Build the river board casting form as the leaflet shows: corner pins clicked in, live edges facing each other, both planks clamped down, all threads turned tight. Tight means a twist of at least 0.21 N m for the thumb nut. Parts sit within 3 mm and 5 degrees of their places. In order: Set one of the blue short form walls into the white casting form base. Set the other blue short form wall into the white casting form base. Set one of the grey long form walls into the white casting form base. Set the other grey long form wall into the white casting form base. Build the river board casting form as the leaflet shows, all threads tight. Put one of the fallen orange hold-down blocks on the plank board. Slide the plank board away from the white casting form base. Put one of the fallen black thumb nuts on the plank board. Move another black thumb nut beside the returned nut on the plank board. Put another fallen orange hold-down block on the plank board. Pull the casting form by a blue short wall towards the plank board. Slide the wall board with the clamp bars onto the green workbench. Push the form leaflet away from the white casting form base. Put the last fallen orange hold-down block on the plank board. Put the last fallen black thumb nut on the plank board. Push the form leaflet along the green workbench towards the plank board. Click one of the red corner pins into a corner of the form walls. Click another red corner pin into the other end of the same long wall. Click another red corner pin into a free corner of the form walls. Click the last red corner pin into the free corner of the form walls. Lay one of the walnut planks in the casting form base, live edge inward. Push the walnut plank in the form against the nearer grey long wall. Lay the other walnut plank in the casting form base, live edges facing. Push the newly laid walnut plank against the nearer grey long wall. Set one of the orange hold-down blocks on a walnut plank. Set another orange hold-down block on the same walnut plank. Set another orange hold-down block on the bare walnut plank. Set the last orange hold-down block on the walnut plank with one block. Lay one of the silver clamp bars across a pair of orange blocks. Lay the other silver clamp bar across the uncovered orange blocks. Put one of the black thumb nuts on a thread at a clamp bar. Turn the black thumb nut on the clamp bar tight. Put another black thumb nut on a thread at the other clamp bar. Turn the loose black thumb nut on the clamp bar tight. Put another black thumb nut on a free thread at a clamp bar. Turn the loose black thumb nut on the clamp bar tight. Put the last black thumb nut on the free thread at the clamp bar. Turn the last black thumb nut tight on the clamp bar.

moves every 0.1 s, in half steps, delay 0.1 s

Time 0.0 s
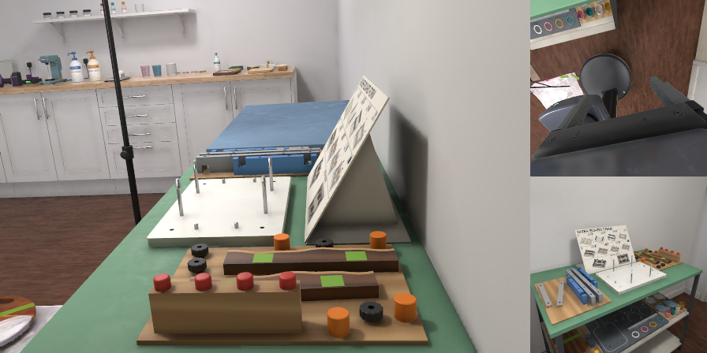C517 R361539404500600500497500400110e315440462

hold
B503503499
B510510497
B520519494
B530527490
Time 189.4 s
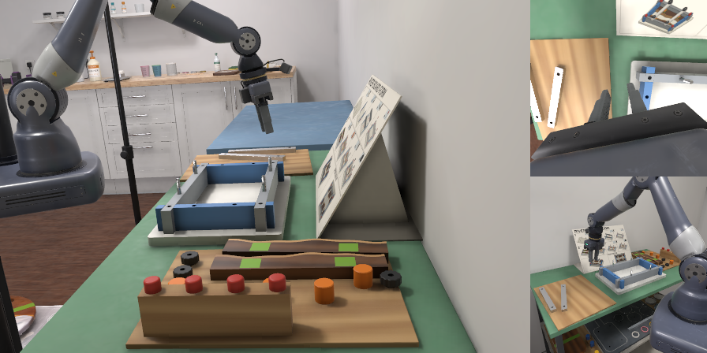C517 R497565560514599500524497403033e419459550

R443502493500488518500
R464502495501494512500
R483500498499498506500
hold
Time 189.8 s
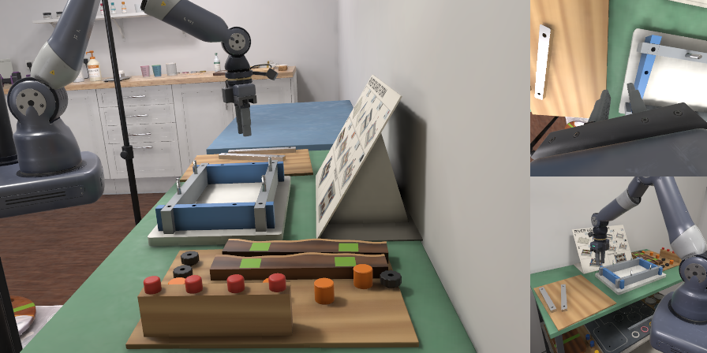C517 R485565558501600500533500405033e416456549

hold
hold
hold
hold
B499498492
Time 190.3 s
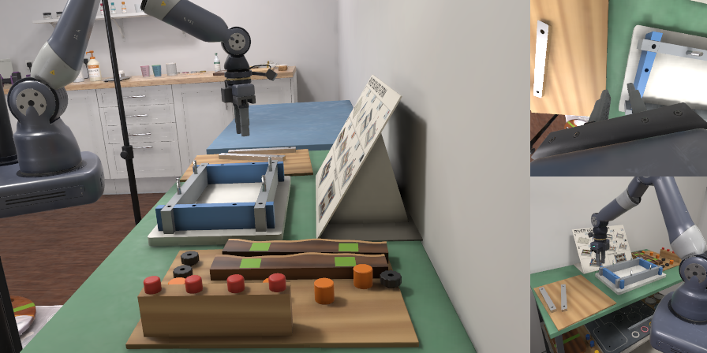C517 R484565558500600500533500406033e416456549

B498493478
B496489463
B494485451
B492482440
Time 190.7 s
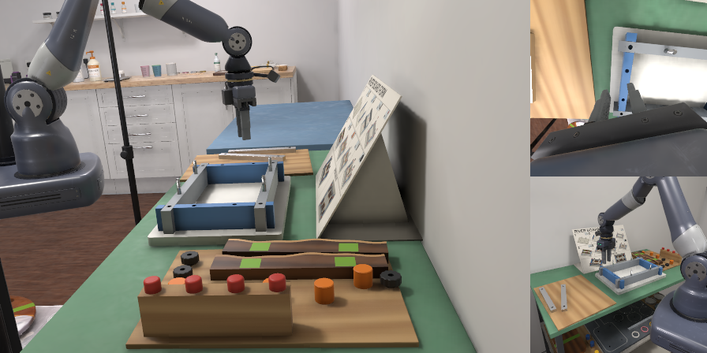C517 R485565544500600499525500403033e417456542

B492481434
B492480430
B491480431
B492481434
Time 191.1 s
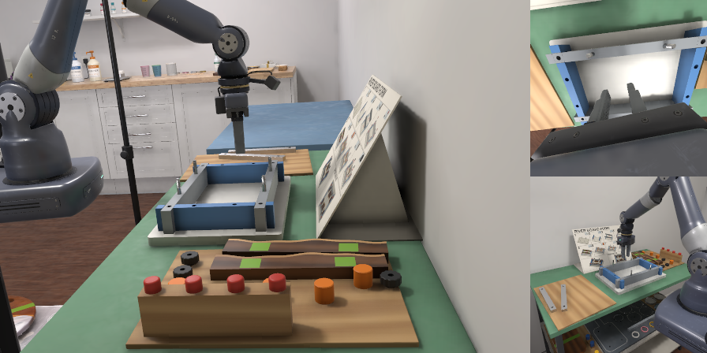C517 R483565507499600500505500400033e416456521

B493484444
B495487455
B496491469
B498495484
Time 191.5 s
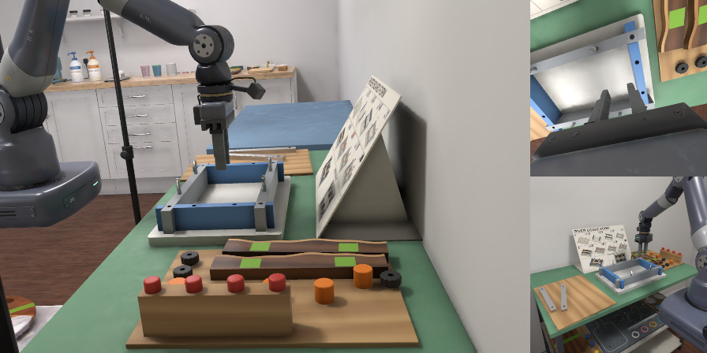C517 R476565479500600500489500401033e411456501

B500494496
B501485500
B501471501
B501458501
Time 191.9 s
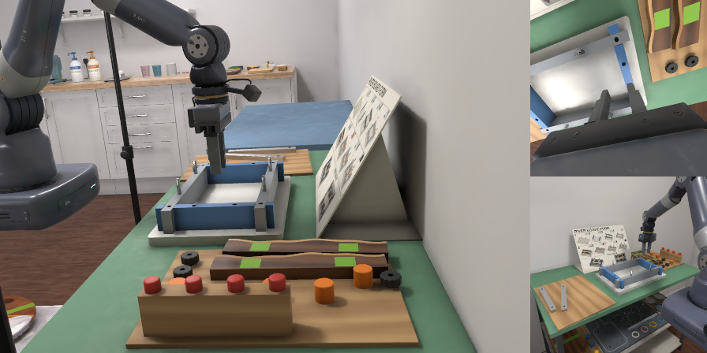C517 R475565474499600500487500401033e410456496

B501447501
B501443500
B501441500
B501444500
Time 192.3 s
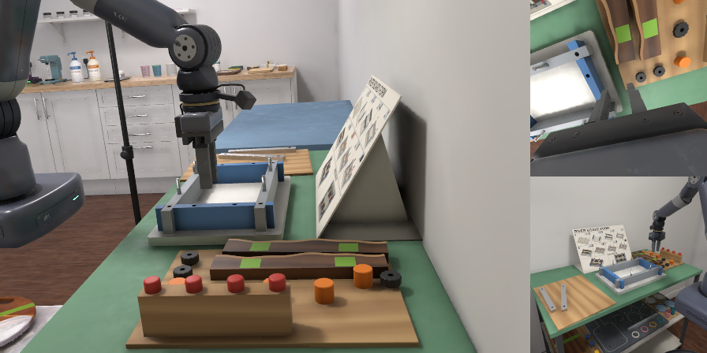C517 R472565449499600500487500401033e407456474

B501451501
B501460501
B500474500
B500487500
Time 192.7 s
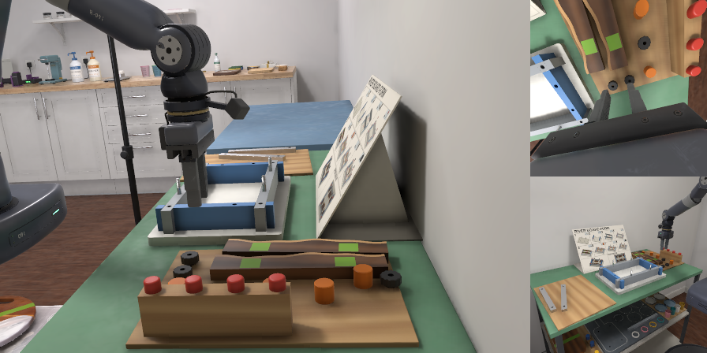C517 R470565429500600500488500401033e405456453

R498498504
hold
hold
hold
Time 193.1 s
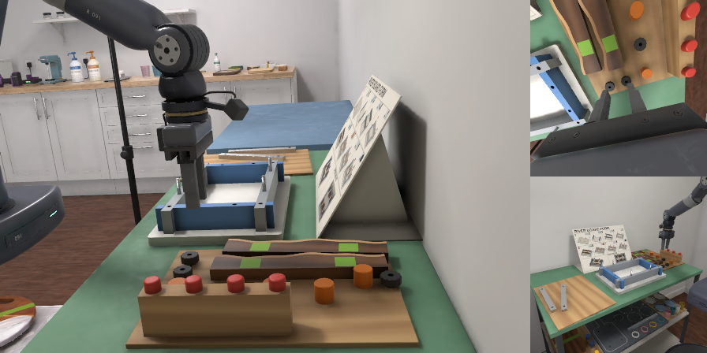C517 R470565428499600500488500401033e405456450

R499486497
R499474493
R500472470
R501478446
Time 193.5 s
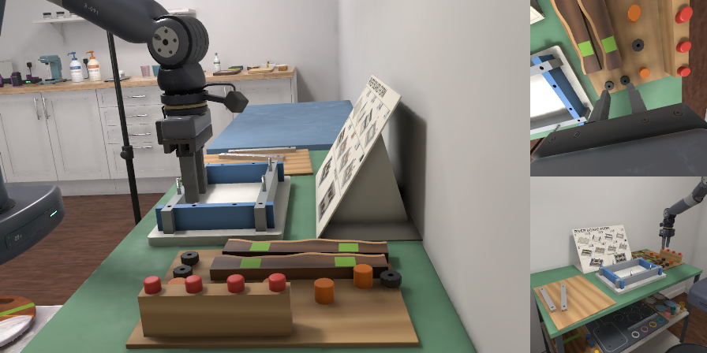C517 R470561426500600500488500401033e404456450

R503492420
R503506403500498500500
R503516398
R504520401
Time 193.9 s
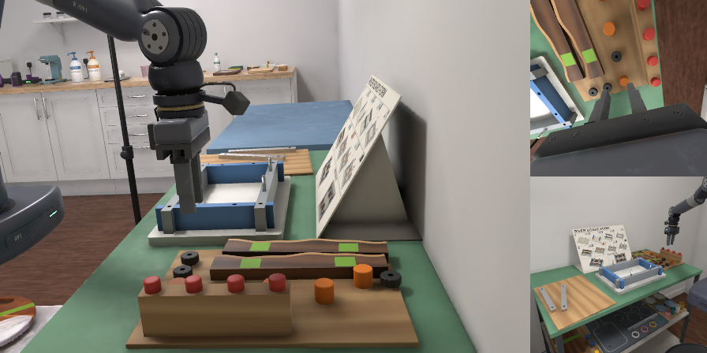C517 R471561408499600500488500401033e405459442

R503528411
R501534424
R502532454
R500524482
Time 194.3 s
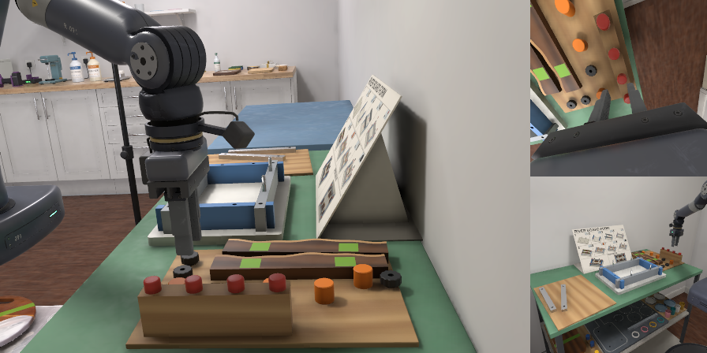C517 R472568390499600501488500401033e410467431

R498512495
R498506499
hold
hold
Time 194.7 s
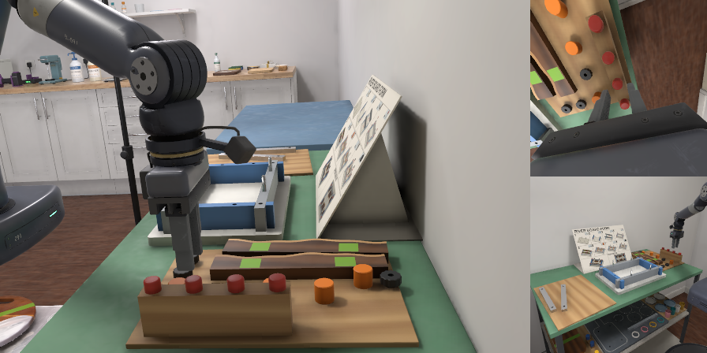C517 R472571388499600500488500401033e411469429

hold
R497508501
R497518501
R499530502
R499534502
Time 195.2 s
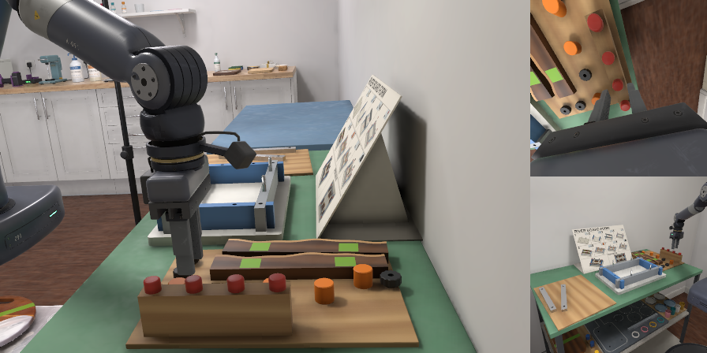C517 R472573388500600500488500401033e412470429

R499530502
R498522499
R498512499
R497504501
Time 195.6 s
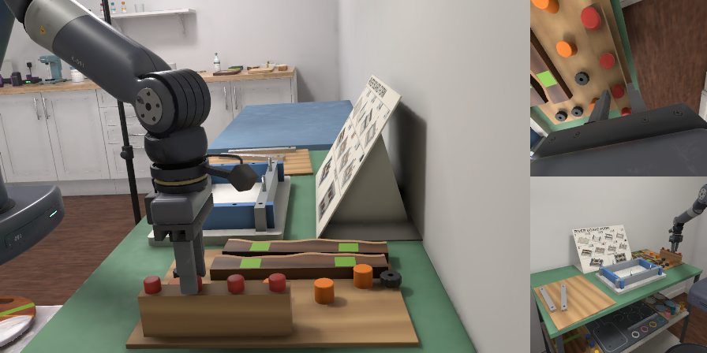C517 R472579389499600500488500401033e414473427

hold
hold
hold
R500498500500500500467
hold
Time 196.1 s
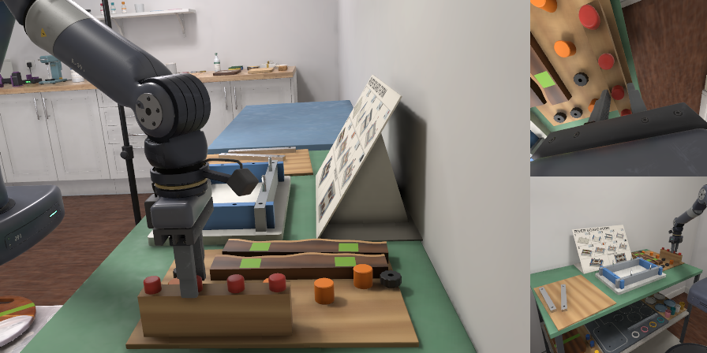C517 R472580389500600500488500401033e414473427

hold
hold
hold
hold
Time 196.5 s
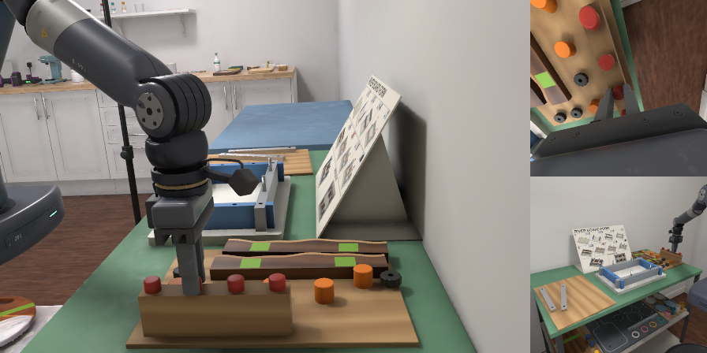C517 R472580389499600500488500401020e414473427

R497494501
R497486501
R497470501
R497452501
R497440501
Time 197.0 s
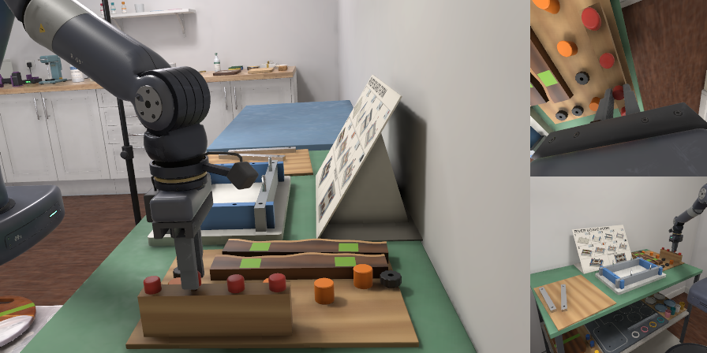C517 R472577389499600500488500401020e413472428

R500436500
R500448500
R497466501
R497480501
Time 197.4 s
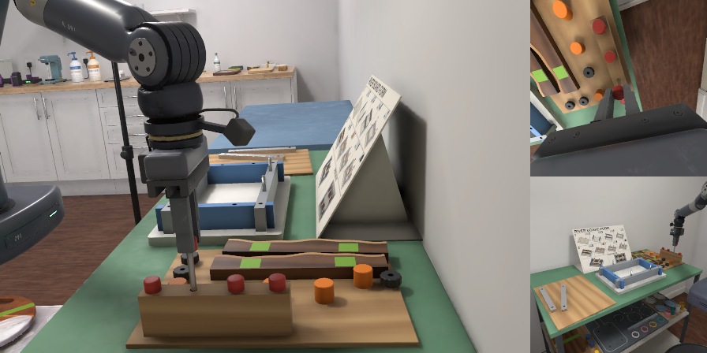C517 R472565389500600500488500401020e409467430

R498490499
hold
R499498502
R499498502
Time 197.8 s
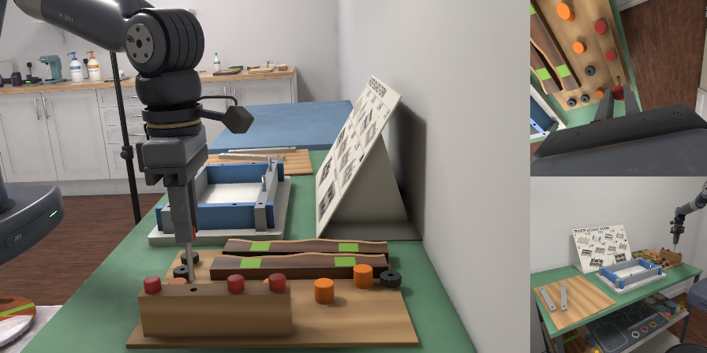C517 R472562388499600500488500401020e409466431

hold
hold
R498486504
R496474512
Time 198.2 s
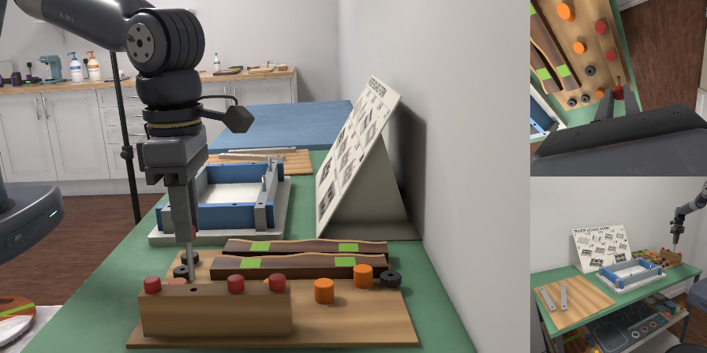C517 R472562389499600500488500401020e409466431

R493468539
R492470568
R491480590
R489490603
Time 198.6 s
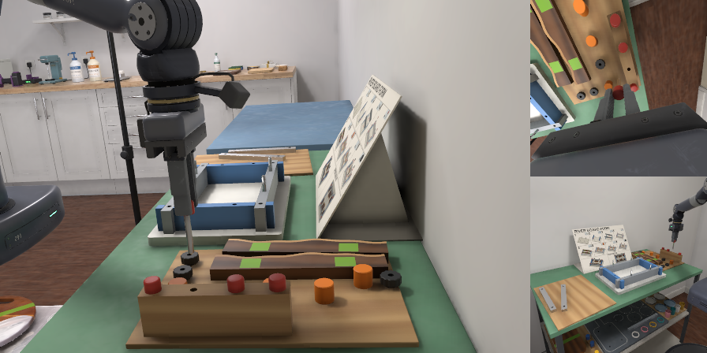C517 R471556399500600500488500401020e406461436

R489496607
R488498609
R488498609
R488498606
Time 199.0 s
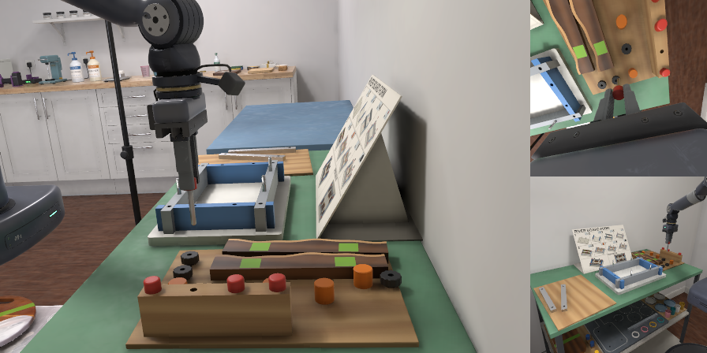C517 R469555423499600499488499401020e401455448

R488498604
R488498604
R489498603
R490500605
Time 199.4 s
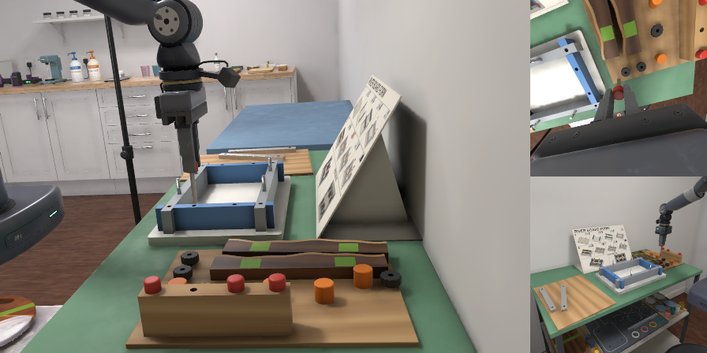C517 R467555446500600499488499401020e397451458

R489498607
R488498604
R488498606
R488498604
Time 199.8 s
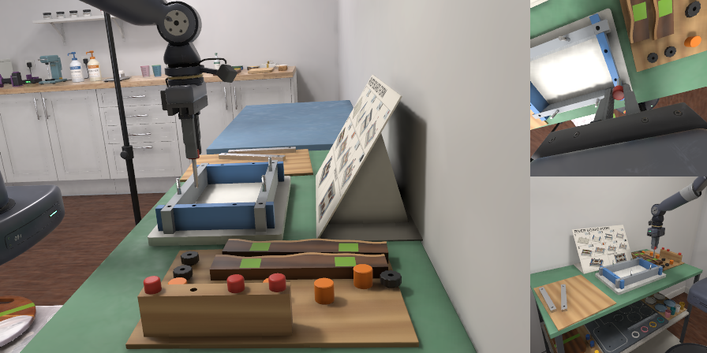C517 R465555469500600499488499401020e395449466

R489498603
R490498605
R491498604
R490498605
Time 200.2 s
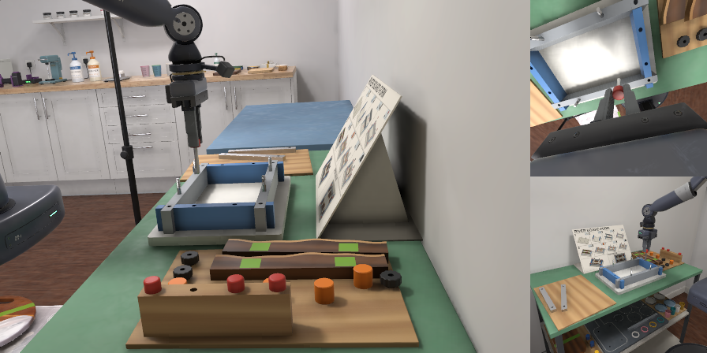C517 R463555493500600499488499401020e394449475

R488500606
R488498606
R489498603
R489500603502498501500
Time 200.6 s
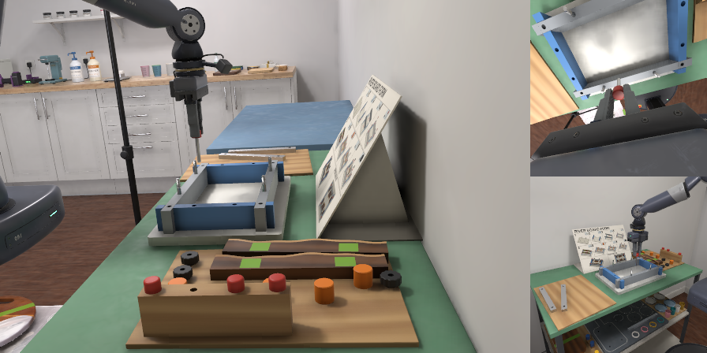C517 R460555516500600499488499401020e395451484

R489502600
R490508596
R491522586
R492532568
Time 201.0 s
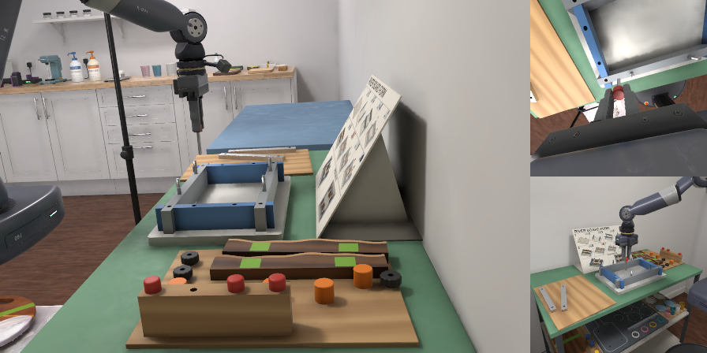C517 R459556539499600499489499401020e397456495

R496532538
R497526514
R498516504
hold
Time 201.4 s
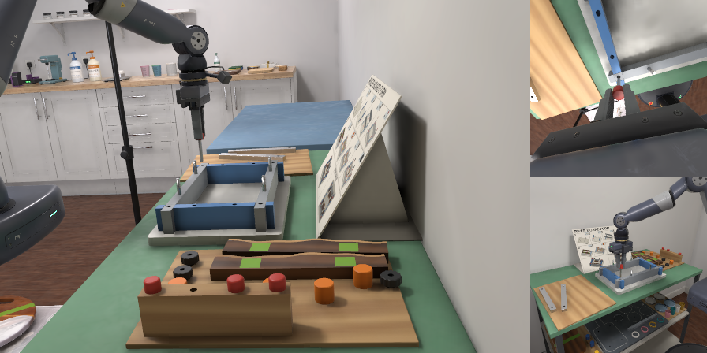C517 R458563546499600499489499401020e400460501

hold
R499498497
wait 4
R499500497
hold
hold
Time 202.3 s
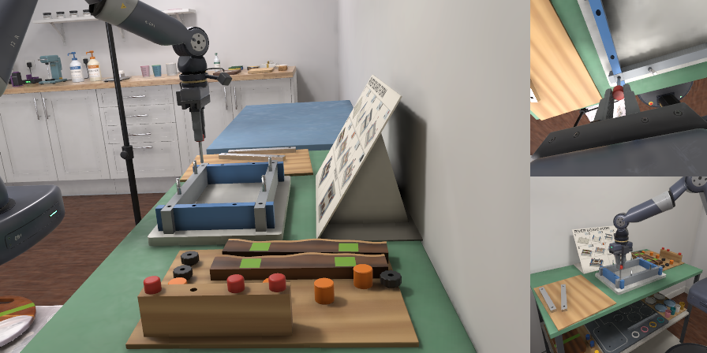C517 R458564546499600500489500401020e401461502

hold
R499502497
R500506496
R500510496
R499514497
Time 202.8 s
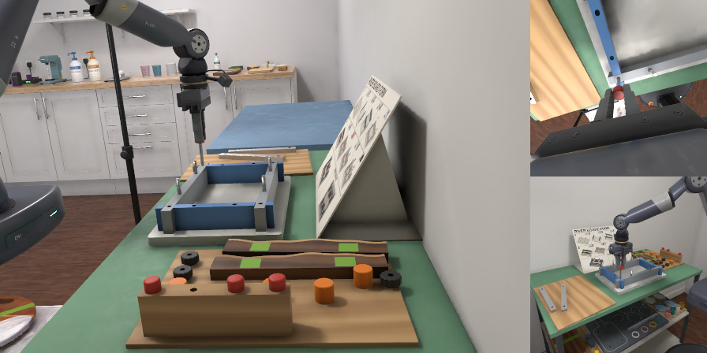C517 R458565546499600500489499401020e401461502

R498518499
R498522499
R498524499
R499528497
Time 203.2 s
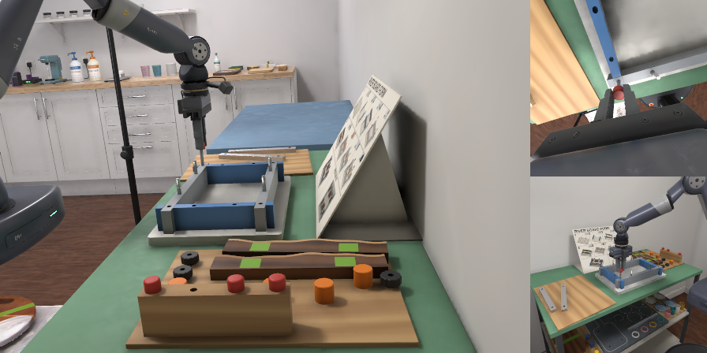C517 R458569546499600500489499401020e402462503

R499530497
R499532497
R499534497
R499538497
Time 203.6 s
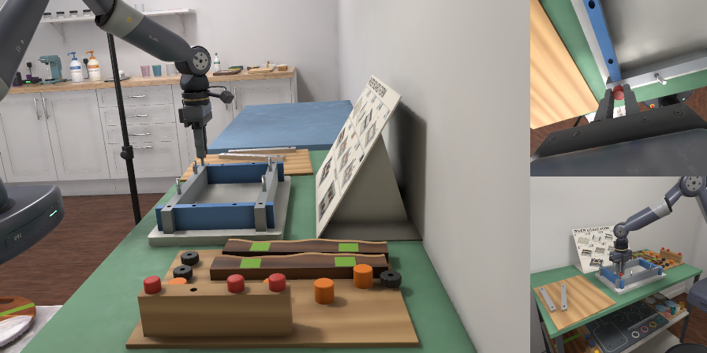C517 R458574546499600500489500401020e405465504

R499536497
R499532497
R499524497
R499522497
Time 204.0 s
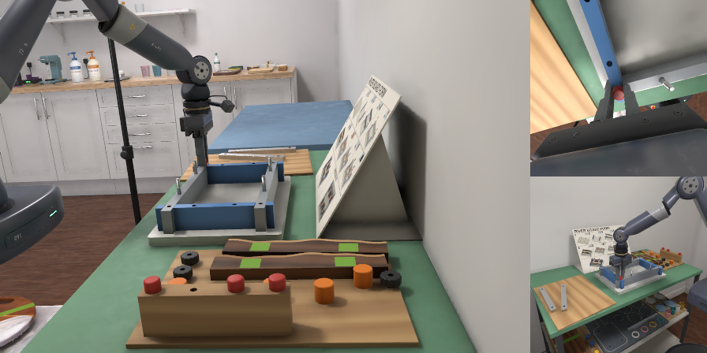C517 R458580546499600500489500401020e406467506

hold
hold
R499508497
R499498497
R499494497
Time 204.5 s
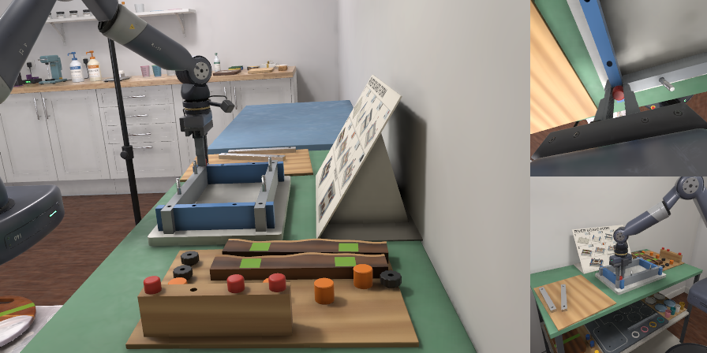C517 R458580546499600500489500401020e406467506

hold
hold
R499494497501500498513
hold
hold
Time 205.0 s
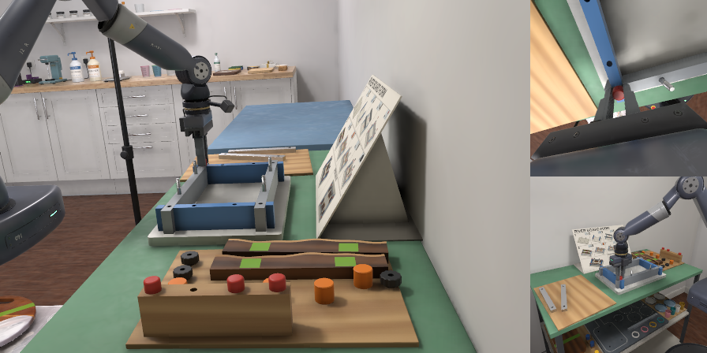C517 R458580546500600500489500401024e406467506

hold
R498492499
R498480499
R497466492
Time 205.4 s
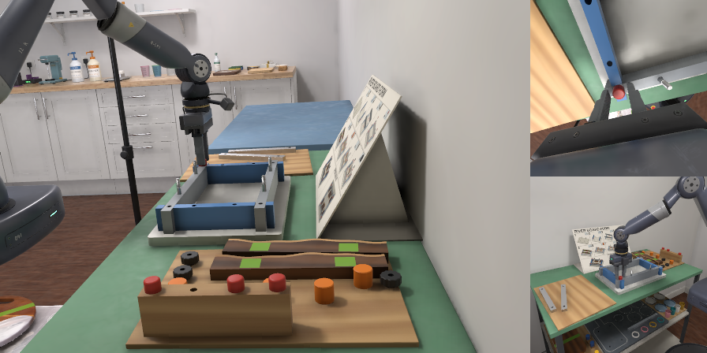C517 R458579546500600500489500401033e406466505

R498456478
R499456454
R499468425
R499482402
